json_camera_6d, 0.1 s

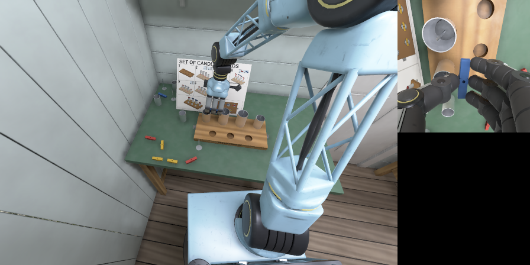R 78 -125 827, -7 63 77, -17 76 -63, 12, tips 0 -18 176, 30 17 178, 0 17 178, -30 15 178. Base. Camera 746, 0 -58 -82
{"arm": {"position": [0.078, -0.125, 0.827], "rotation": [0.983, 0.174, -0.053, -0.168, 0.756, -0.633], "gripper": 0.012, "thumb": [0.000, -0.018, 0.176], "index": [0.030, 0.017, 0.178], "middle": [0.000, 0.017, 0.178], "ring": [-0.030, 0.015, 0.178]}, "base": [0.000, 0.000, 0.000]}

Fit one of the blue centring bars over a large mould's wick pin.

{"arm": {"position": [0.124, -0.147, 0.830], "rotation": [0.984, 0.168, -0.050, -0.162, 0.757, -0.633], "gripper": 0.000, "thumb": [0.000, -0.012, 0.173], "index": [0.030, 0.014, 0.177], "middle": [0.000, 0.013, 0.177], "ring": [-0.030, 0.012, 0.177]}, "base": [0.000, 0.000, 0.000]}
